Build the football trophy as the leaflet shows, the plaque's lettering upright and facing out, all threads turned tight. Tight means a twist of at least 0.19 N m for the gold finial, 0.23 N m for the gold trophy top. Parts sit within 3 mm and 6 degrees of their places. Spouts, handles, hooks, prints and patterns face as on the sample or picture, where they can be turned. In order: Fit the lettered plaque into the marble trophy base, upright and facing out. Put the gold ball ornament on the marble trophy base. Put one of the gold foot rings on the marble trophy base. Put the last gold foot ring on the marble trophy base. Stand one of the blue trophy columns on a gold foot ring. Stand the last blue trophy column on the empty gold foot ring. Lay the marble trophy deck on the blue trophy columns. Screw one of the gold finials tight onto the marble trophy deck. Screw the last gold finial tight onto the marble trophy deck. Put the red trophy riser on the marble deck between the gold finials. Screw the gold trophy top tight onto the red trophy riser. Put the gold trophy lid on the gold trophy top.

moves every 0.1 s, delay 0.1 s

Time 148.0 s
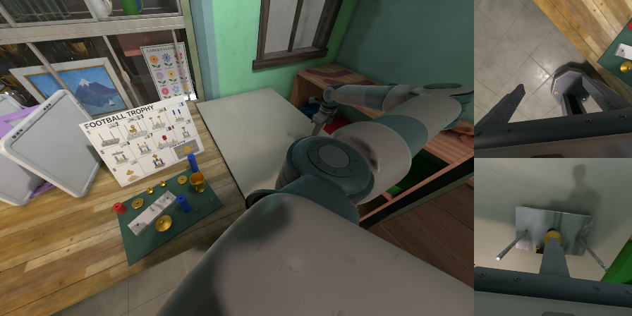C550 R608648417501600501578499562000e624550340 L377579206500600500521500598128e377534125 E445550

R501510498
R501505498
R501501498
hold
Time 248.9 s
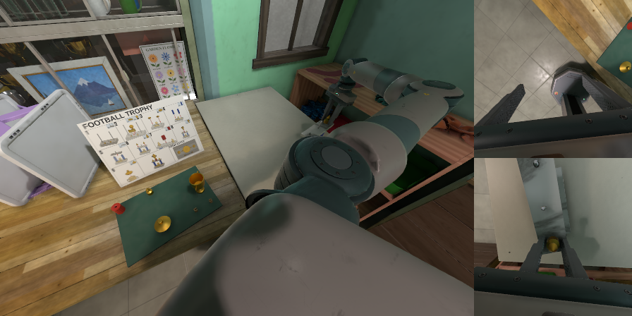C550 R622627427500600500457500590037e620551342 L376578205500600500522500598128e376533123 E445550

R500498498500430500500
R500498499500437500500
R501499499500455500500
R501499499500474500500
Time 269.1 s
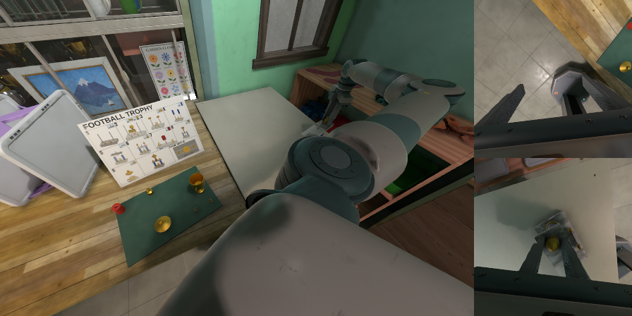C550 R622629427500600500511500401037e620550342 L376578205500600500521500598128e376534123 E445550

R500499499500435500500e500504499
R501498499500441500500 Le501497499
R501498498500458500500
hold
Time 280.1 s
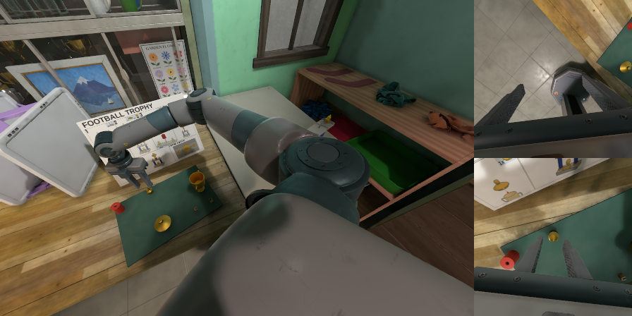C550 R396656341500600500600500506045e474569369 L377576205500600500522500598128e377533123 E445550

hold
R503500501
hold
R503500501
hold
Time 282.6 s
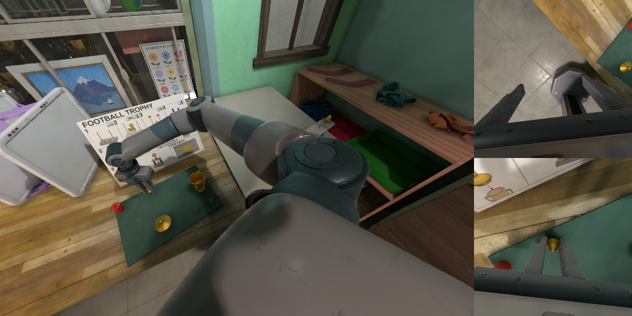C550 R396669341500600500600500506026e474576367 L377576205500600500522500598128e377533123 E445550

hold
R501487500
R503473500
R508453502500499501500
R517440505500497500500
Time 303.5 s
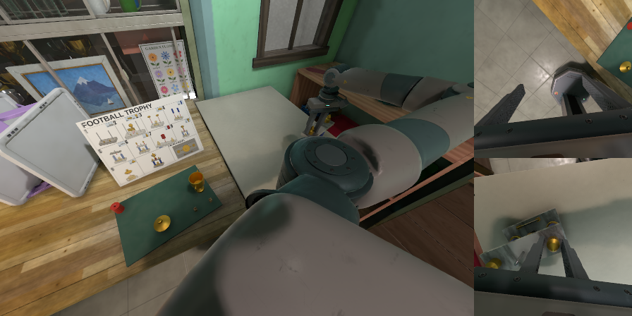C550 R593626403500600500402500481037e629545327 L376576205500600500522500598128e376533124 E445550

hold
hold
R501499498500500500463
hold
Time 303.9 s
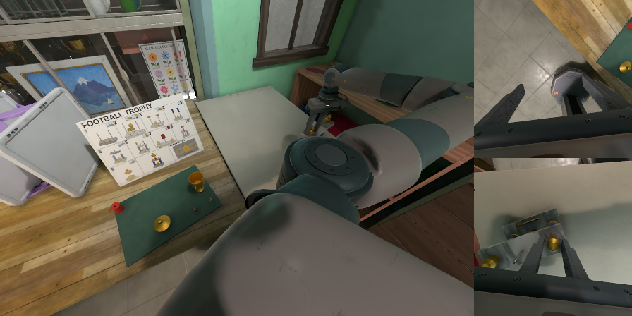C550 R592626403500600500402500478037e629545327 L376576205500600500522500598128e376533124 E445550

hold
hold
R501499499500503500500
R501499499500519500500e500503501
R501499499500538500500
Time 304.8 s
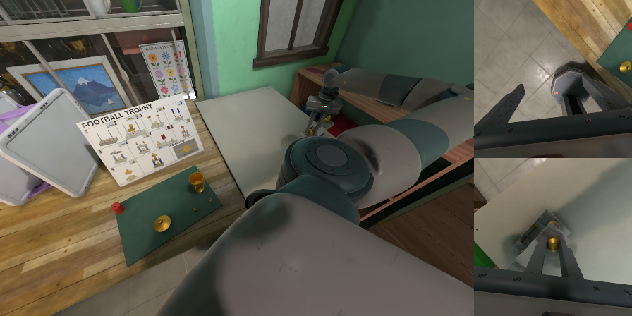C550 R593626403500600500403500525026e629546327 L376577205500600500521500598128e376533124 E445550

R501499499500573500500
R501499498500573500500e500503501
R501499499500574500500
R501499499500574500500e500502500
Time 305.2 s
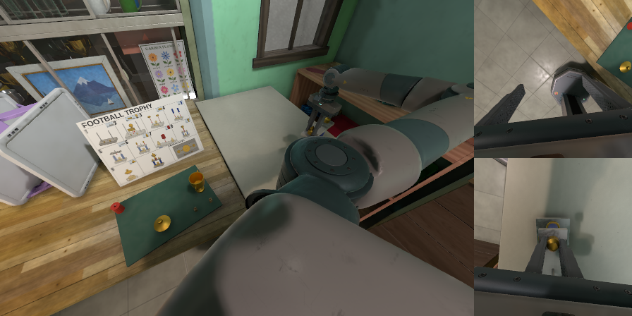C550 R593626403500600500457500590026e629545327 L376576205500600500522500598128e376533124 E445550

R501499499500574500500
R501499499500574500500e500500500
R500499499500574500500e500500500
R500499499500574500500e500501500
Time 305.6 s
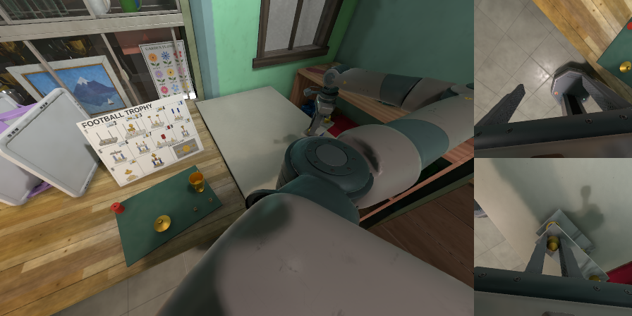C550 R593626403500600500533500594026e629546327 L376576205500600500522500598128e376533124 E445550

R501499499500574500500e500503501
R501499499500574500500
R501499499500574500500e500501500
R501499499500574500500
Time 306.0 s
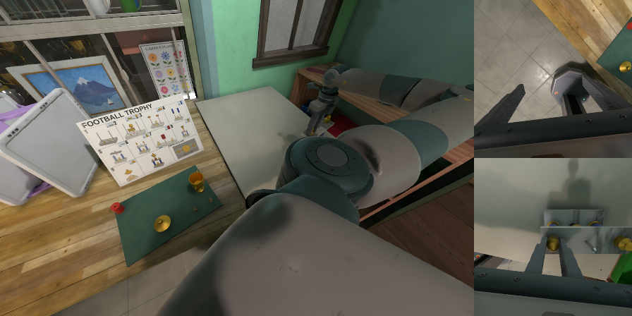C550 R593626403500600500590500543026e629546327 L376577205500600500522500598128e376533124 E445550

R501499499500574500500e500502501
R501499499500574500500
R501499499500574500500e500502500
R501499499500574500500
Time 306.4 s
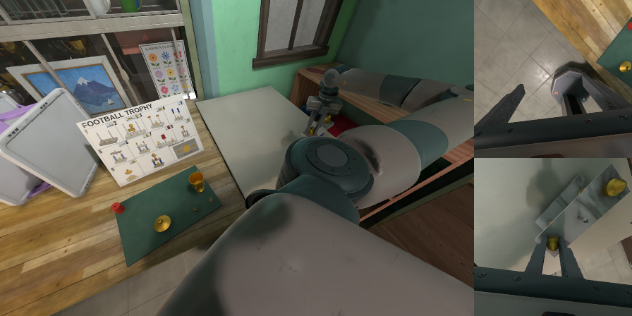C550 R593626403500600500594500467026e629546327 L376577205500600500522500598128e376533124 E445550

R501499499500574500500e500503501
R501499499500574500500
R501499499500574500500e500503501
R501499499500574500500
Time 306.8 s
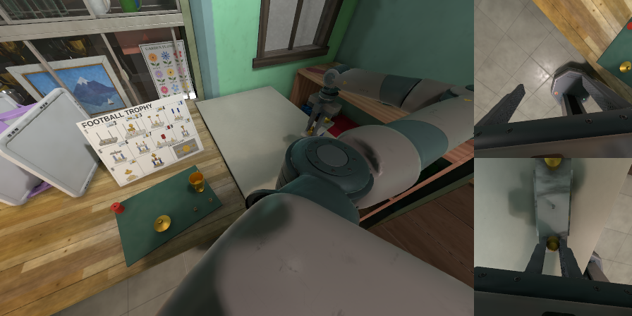C550 R593626403500600500543500410026e629546327 L376576205500600500522500598128e376533124 E445550

R501499499500574500500e500502501
R501499499500573500500
R501499499500570500500e501502500
R501499499500563500500
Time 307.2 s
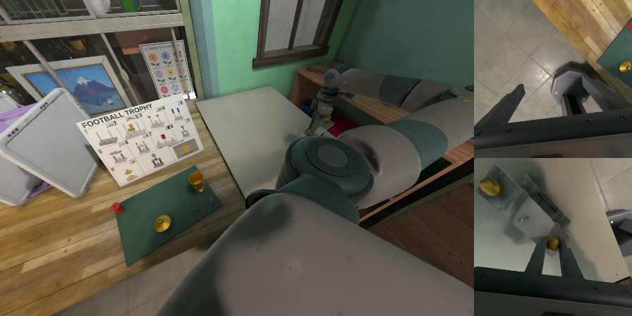C550 R593626403500600500477500403026e629547327 L376576205500600500522500598128e376533124 E445550

R501499499500545500500
R501499499500526500500
hold
hold
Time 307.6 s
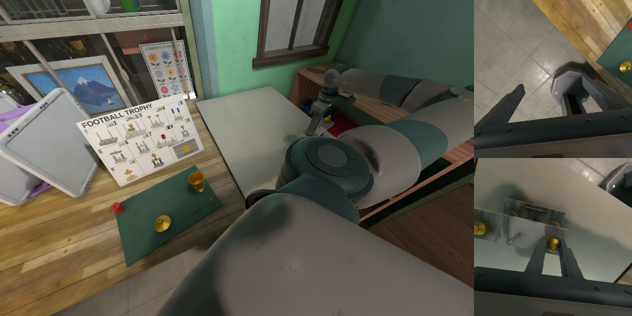C550 R593626403500600500428500431026e629547327 L376576205500600500522500598128e376533124 E445550

hold
hold
R501499499500500500511
hold
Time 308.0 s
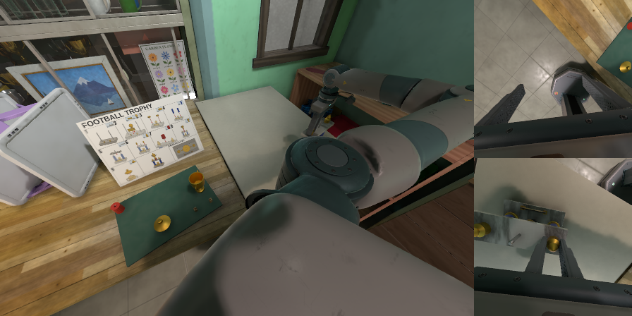C550 R593626403500600500427500432029e629546327 L376576205500600500522500598128e376533124 E445550

hold
hold
R500499498500497500500
R500499498500481500500e500502501
R500498498500462500500
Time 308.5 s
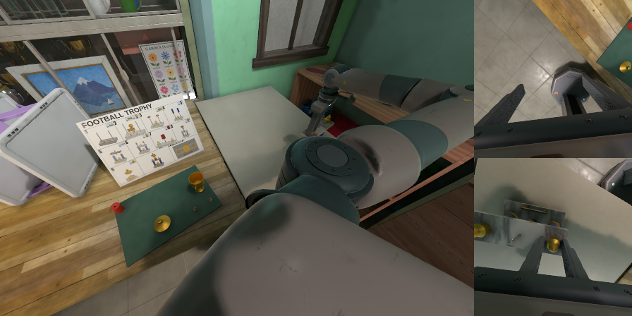C550 R593626403500600500427500432037e629546327 L376576205500600500522500598128e376533124 E445550

R500499499500445500500e501502500
R501499499500435500500
R501499499500429500500e501502500
R501499499500427500500
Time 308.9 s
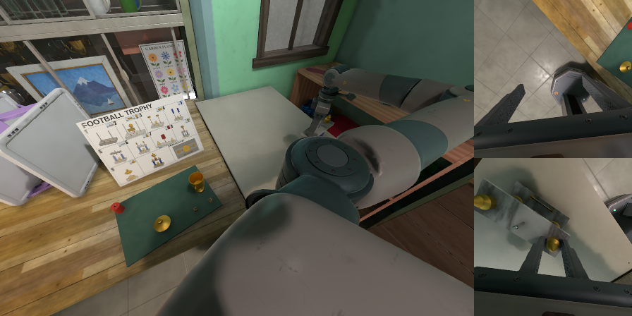C550 R593626403500600500458500409037e629547327 L376576205500600500522500598128e376533124 E445550

R500499499500426500500e500499500
R500499498500426500500
R500499498500426501500e501501499
R501499499500426501500
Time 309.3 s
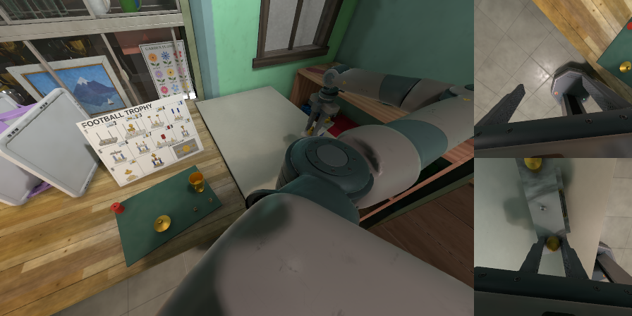C550 R593626403500600500542500409037e629546327 L376576205500600500522500598128e376533124 E445550

R501499499500426501500e501502498
R501499499500426500500
R500499499500426500500e500502501
R500498499500426500500
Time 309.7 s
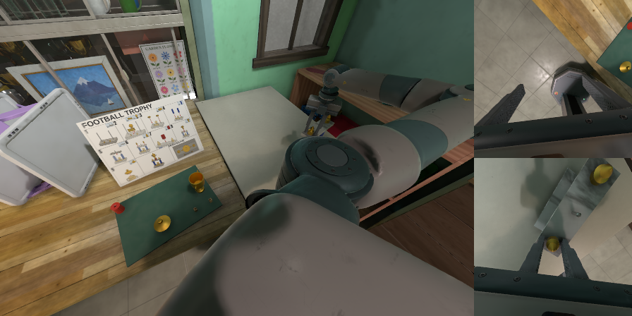C550 R593626403500600499594500465037e629546327 L376577205500600500522500598128e376533124 E445550

R500499499500426500500e500500500
R501499498500426500500
R501499498500426501500e501500498
R501499499500426501500
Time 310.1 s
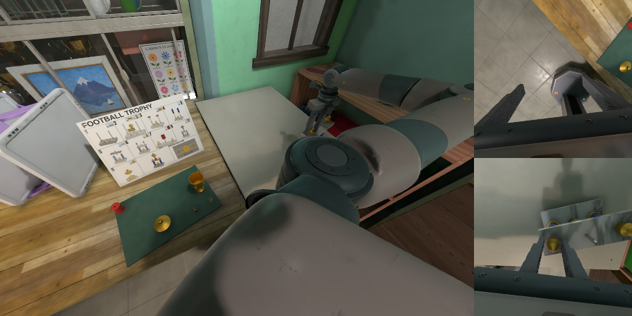C550 R593626403500600499595500533037e629546328 L376577205500600500522500598128e376533124 E445550

R500499499500427501500e501502498
R500499499500427500500
R500499499500426500500e500503501
R500498499500426500500
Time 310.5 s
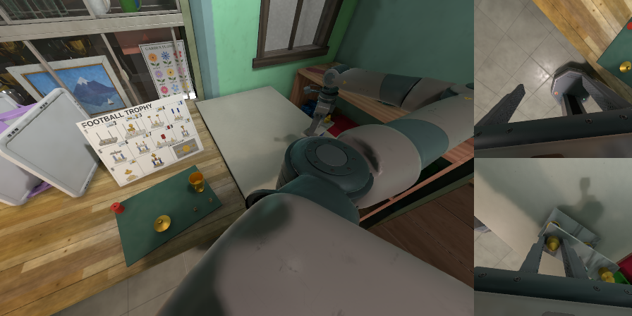C550 R593626403500600500535500594037e629546327 L376576205500600500521500598128e376533124 E445550

R500499499500426500500e500501500
R501499499500426500500
R501499499500426500500e500499500
R501499499500426500500e500500500
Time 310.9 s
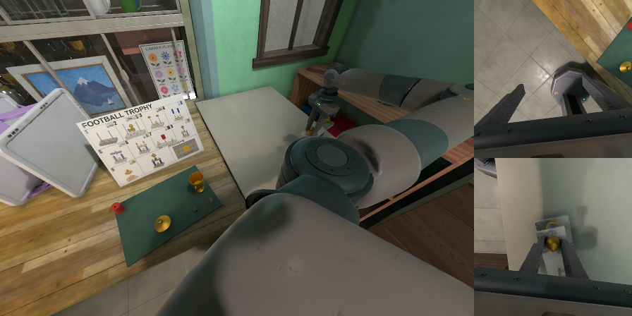C550 R592627403500600500468500595037e629546327 L376577205500600500522500598128e376533124 E445550

R500499499500426500500
R501499498500427500500e501501498
R501499498500430500500
R501499498500437500500e501502498
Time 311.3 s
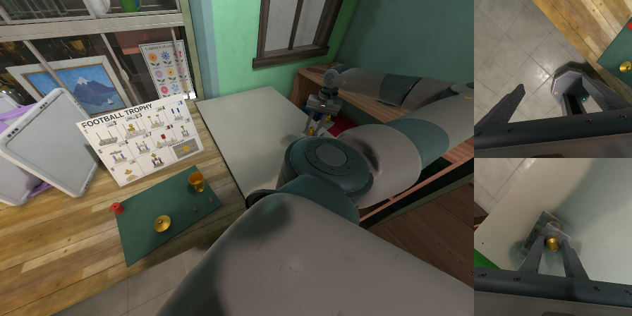C550 R593626403500600500410500544037e629545327 L376576205500600500522500598128e376533124 E445550

R500499499500455500500
R500499499
R500499499500489500500
hold
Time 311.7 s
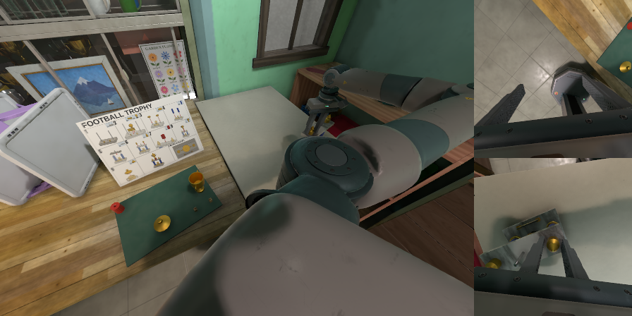C550 R593626403500600500401500483037e629546327 L376576205500600500522500598128e376533124 E445550

hold
hold
R501499499500500500463
hold
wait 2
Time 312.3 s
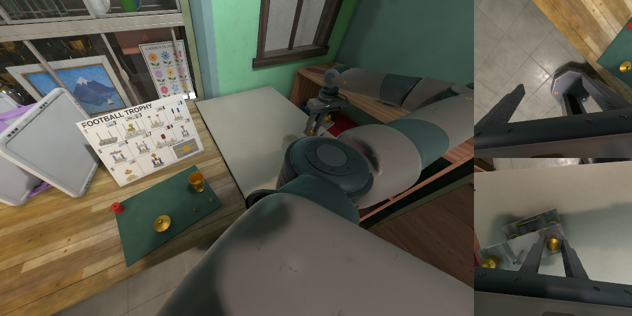C550 R593626403500600500403500478037e629545327 L376576205500600500522500598128e376533124 E445550

hold
hold
R501499498500503500500
R501499498500519500500
R501499498500537500500e500500500
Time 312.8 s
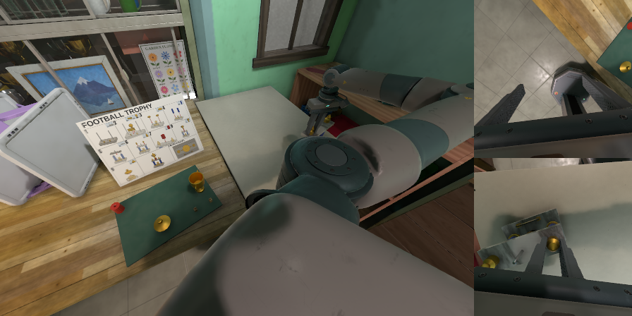C550 R593626403500600500402500478026e629545327 L376576205500600500522500598128e376533124 E445550

R501499498500554500500
R501499498500564500500e500503501
R500499498500569500500
R500499498500571500500e500502500
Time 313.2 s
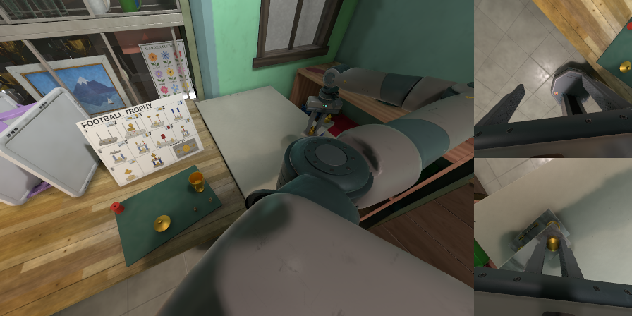C550 R593626403500600500403500524026e629545327 L376576205500600500522500598128e376533124 E445550

R500499498500572500500
R500499498500572500500e500501500
R500499499500573500500
R500499499500573500500e500503501
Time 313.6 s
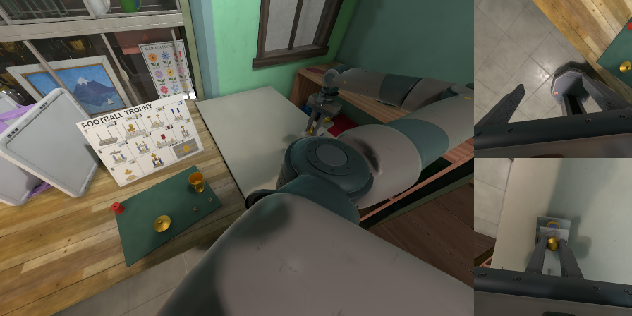C550 R593626403500600500446500584026e629545327 L376576205500600500522500598128e376533124 E445550

R500499499500573500500
R500499499500572500500e500502500
R500499499500572500500
R500499499500572500500e500503501
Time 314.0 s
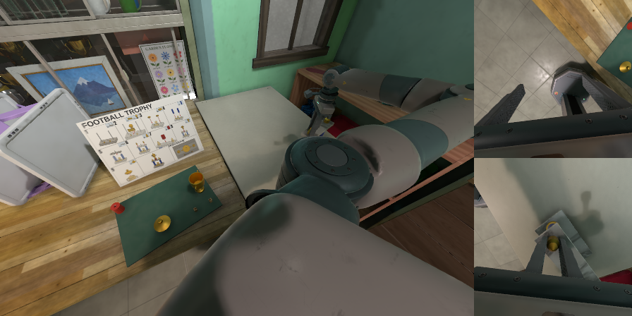C550 R593627403500600500511500599026e629546327 L376577205500600500522500598128e376533124 E445550

R500499499500572500500
R501499499500572500500e500502500
R501499499500573500500
R501499499500573500500e500502501
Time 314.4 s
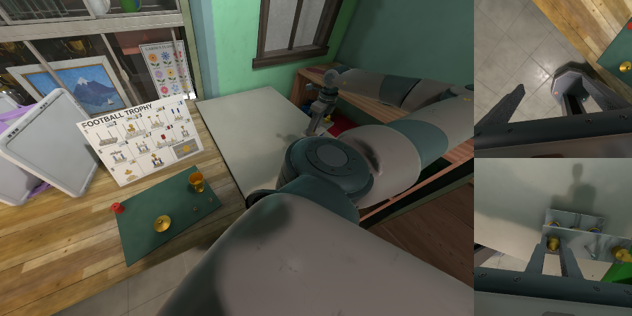C550 R592627403500600500582500557026e629546327 L376577205500600500522500598128e376533124 E445550

R501499499500573500500
R500499499500572500500e500502500
R500500499500572500500
R500500499500572500500e500502501
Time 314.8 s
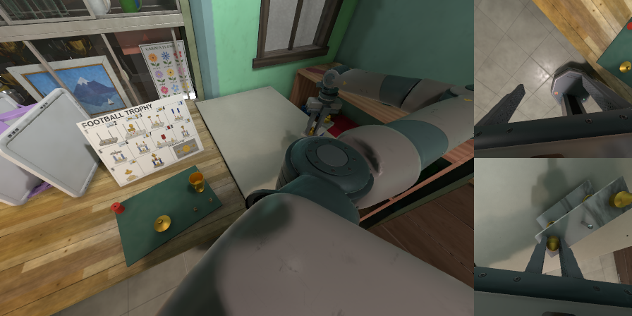C550 R593627403500600500599500484026e629546327 L376577205500600500522500598128e376533124 E445550

R501502499500572500500
R501503499500572500500e500503501
R501503499500569500500
R501503499500562500500e500503501
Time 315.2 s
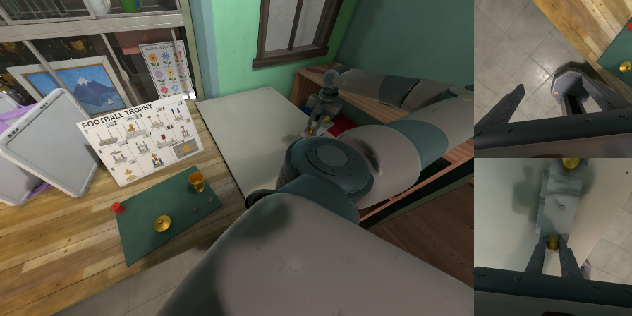C550 R593627403500600500560500420026e629546327 L376577205500600500522500598128e376533124 E445550

R501503499500544500500
hold
R501503499500511500500
hold
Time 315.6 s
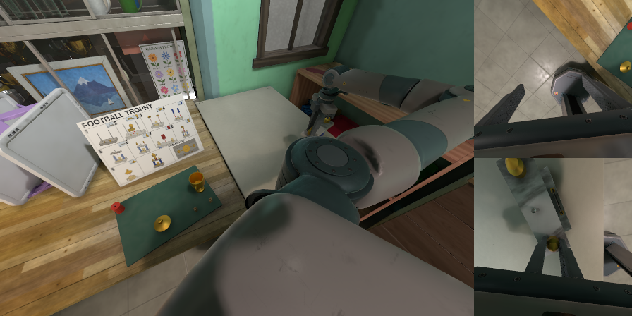C550 R593627403500600500510500401026e629547328 L376577205500600500522500598128e376533124 E445550

hold
hold
R501503499500514500500
R501503499500525500500e501502500
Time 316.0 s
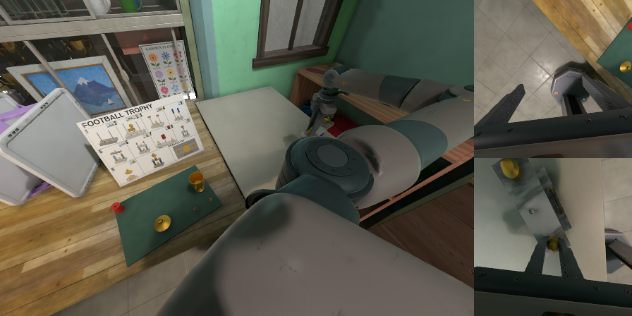C550 R593627403500600500507500400026e629547328 L376577205500600500522500598128e376533124 E445550

R501503499500526500500
hold
hold
hold
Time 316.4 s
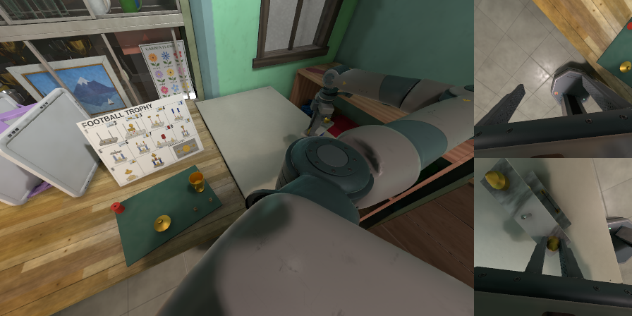C550 R593627403500600500487500401026e629547328 L376576205500600500522500598128e376533124 E445550

hold
hold
R501503499500511500500
R501503499500519500500
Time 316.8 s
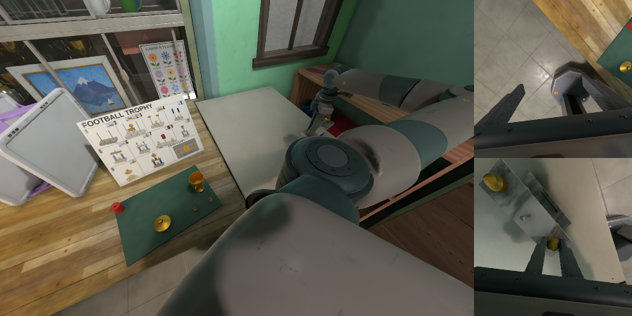C550 R593627403500600500483500401026e629547328 L376576205500600500522500598128e376533124 E445550

R501503499500519500500
R501503499500514500500
hold
hold
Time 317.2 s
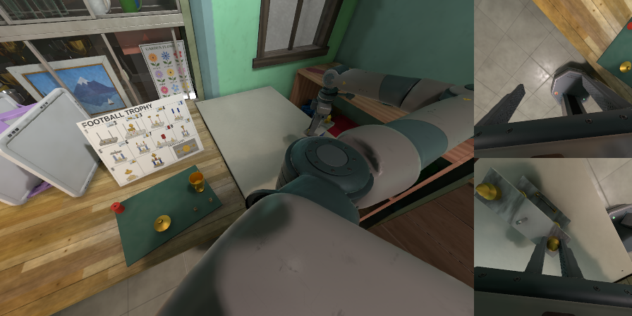C550 R592627403500600500469500405026e629546328 L376576205500600500522500598128e376533124 E445550

hold
hold
R501501498
R501499498500502501511
hold
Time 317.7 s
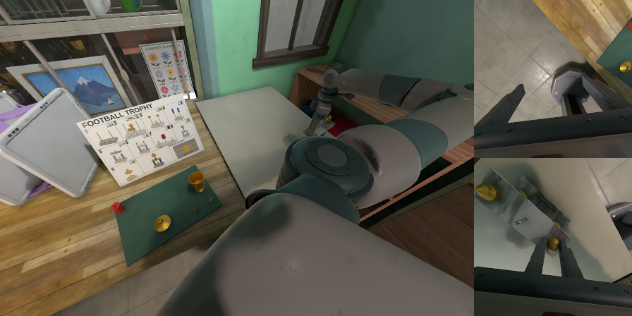C550 R592627403500600500467500406027e629546328 L376576205500600500522500598128e376533124 E445550

R501498499
hold
R501496499500500500500
R500486499e500501500
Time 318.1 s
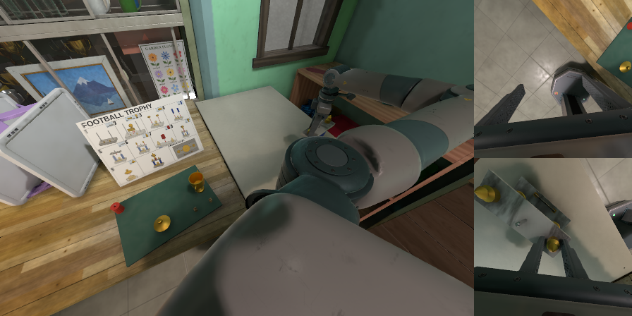C550 R592626403500600500465500406037e629546327 L376576205500600500522500598128e376533124 E445550

R499473498500499500517
R490455495500497500500
R478445490500494500500e499487501
R457453482500489500500e497490506
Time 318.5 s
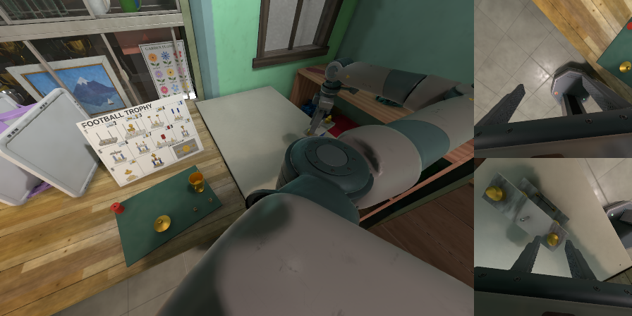C550 R592620403500600500466500406054e629545326 L376576205500600500522500598128e376533124 E445550

R439470476500484500500e493495514
R425490471500480500500e489499522
R419504469500477500500e485502529
R417511468500473500500e482504534
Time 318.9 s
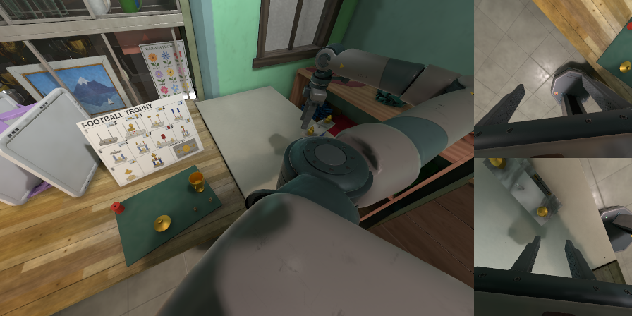C550 R573609396500600501482501402054e628543329 L376576205500600500522500598128e376533124 E445550

R417515467499470500500e476504541
R417515467499469501500e471504546
R416516467499468501500e465503551
R416515467499467501500e458506556
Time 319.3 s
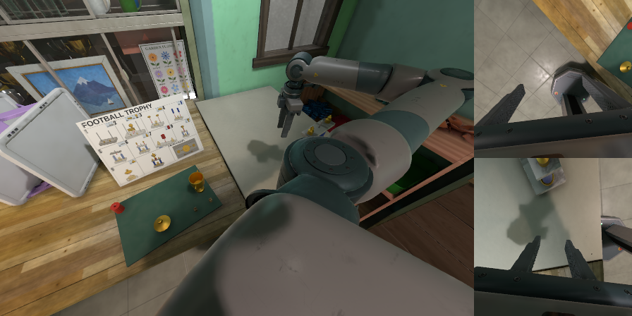C550 R548613386501600500513500401054e622544341 L377576205500600500522500598128e376533124 E445550

R416516467499467501500
R416515467500468501500
R417515468500469501500
R417515467500470501500
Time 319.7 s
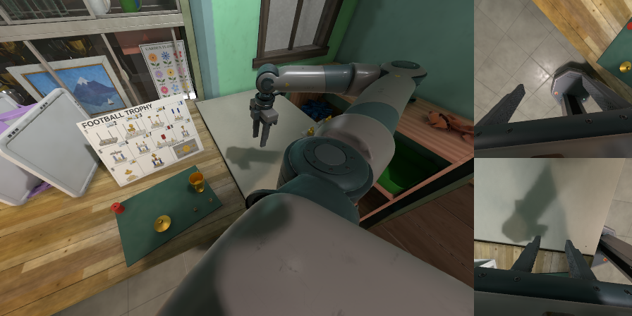C550 R525618378501600500542500409054e607546358 L377577205500600500522500598128e376533124 E445550

R417515467499471501500
R417516467499472501500
R416515467500473501500
R416516468500475501500
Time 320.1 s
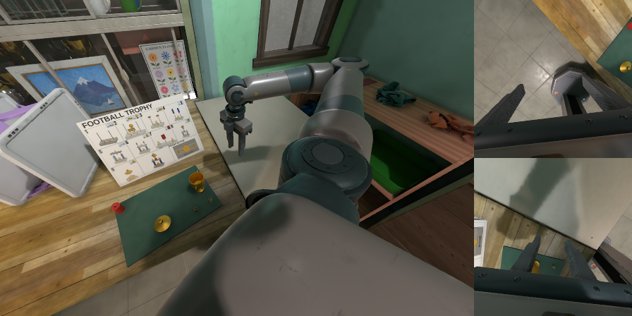C550 R500623368500600500568500427054e584548376 L377577205500600500522500598128e376533123 E445550

R416515467500479501500e399514532
R417515467500482501500e399512524
R417515468500485501500
R417515468500486501500
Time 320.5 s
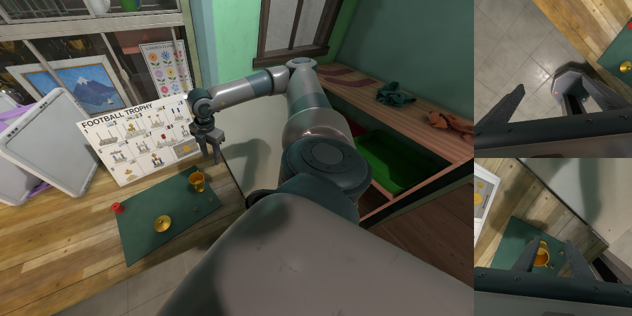C550 R471628357500600500585500448054e553552387 L377576205500600500522500598128e377533123 E445550

R417515468500487501500
R417515467
R417515468500494501500
R417515468500496501500e408514480
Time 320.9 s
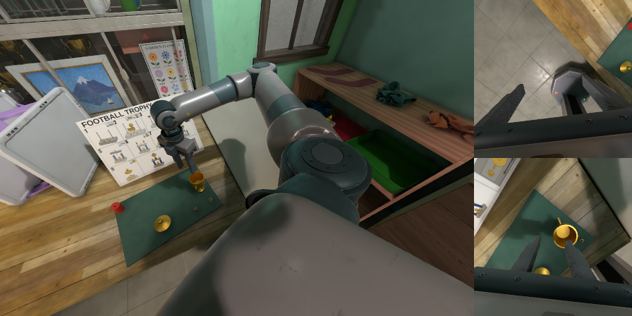C550 R445633347501600500591499459054e523556388 L377576205500600500522500598128e377532123 E445550

R417515468500496501500e412512475
R417515468500491501500e415510470
R417516469500486501500
R417516469500482501500
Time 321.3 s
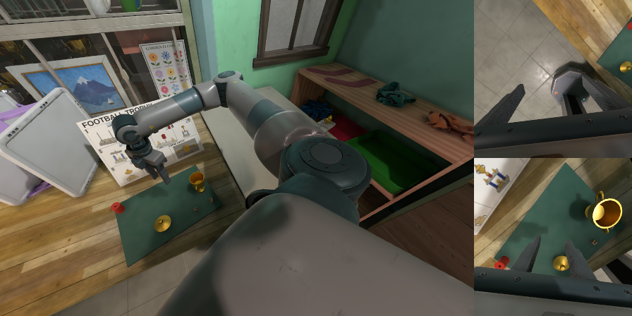C550 R423638338501600500593499463054e495561381 L377576205500600500522500598128e377533123 E445550

R417515469500480501500
R418515470501479501500
R419516470501479502500
R423522472501480502500
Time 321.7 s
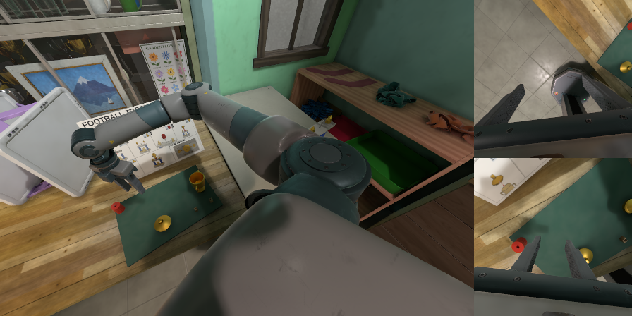C550 R394643327502600499599498485054e471564368 L377576205500600500522500598128e377533123 E445550

R430528475500482502500
R448533482500486502500
R467533489
R484524496
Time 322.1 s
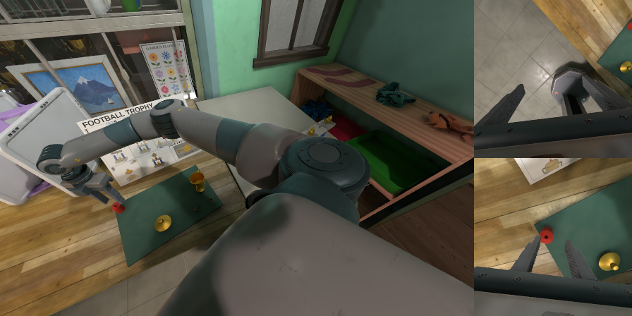C550 R375650320501600499600499502054e453569350 L377576205500600500522500598128e378533124 E445550

hold
R500505502500499501500
hold
hold
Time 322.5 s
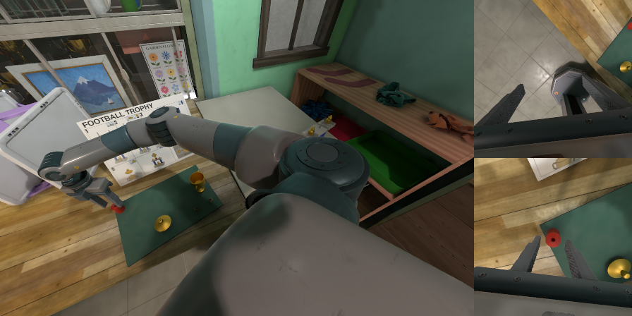C550 R371657318500600500600500506054e450572345 L378576205500600500522500598128e377533124 E445550

hold
R501506500
R501514501
R502522501
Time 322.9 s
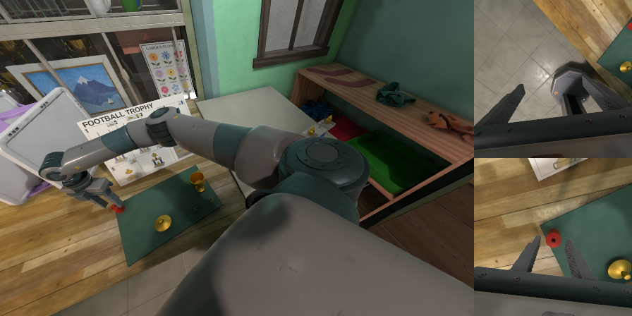C550 R370658319500600499600500506054e450572345 L377576205500600500521500598128e378533124 E445550

R502526501
R502524500
R501519501
R501511500
